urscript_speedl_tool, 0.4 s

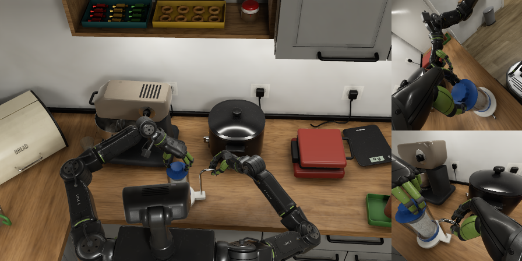R 5 1463 1127, -64 77 -4, -6 -1 100, 11, tips 15 33 124, 23 59 125, 7 59 125, -10 40 67, -21 39 60. L -133 1425 1119, 0 100 0, -99 0 14, 55, tips 15 -12 124, 24 -81 125, 7 -82 125, -10 -41 61, -22 -40 55. Camera 1637, -3 74 67, 100 4 0

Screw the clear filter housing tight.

speedl(in_tool([0.001, -0.001, 0.000, 0.00, 0.00, 0.00]), a=5) # right
rq_move(230) # right
set_thumb([0.003, 0.004, 0.001]) # right
set_index([0.000, 0.000, 0.000]) # right
set_middle([0.000, 0.000, 0.000]) # right
set_ring([0.000, 0.000, 0.000]) # right
set_little([0.000, 0.000, 0.000]) # right
speedl(in_tool([0.001, 0.002, 0.002, -0.01, 0.01, -1.24]), a=5) # left
rq_move(116) # left
set_thumb([0.000, 0.000, 0.000]) # left
set_index([0.000, 0.000, 0.000]) # left
set_middle([0.000, 0.000, 0.000]) # left
set_ring([0.000, 0.003, 0.006]) # left
set_little([0.002, -0.001, 0.002]) # left
